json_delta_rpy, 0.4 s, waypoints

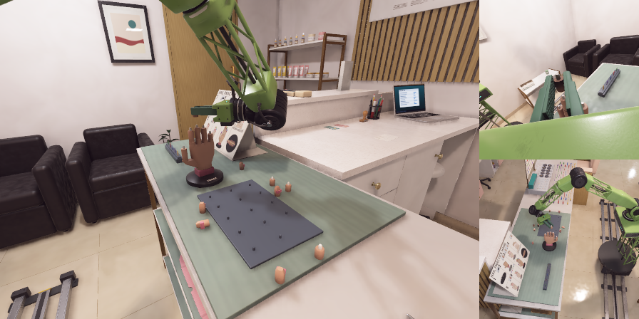R 866 259 259, -55 83 -2, 83 55 1, 17. Base. Camera 525 -340 362, 61 70 -37, 74 -67 -3

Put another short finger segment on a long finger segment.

{"arm": {"position": {"x": 7.0, "y": 12.1, "z": -5.5}, "rotation": {"roll": 0.9, "pitch": 0.8, "yaw": -0.8}, "grip": 0.00}, "base": {"forward": -0.1, "left": -0.2, "turn_left": 0.0}}
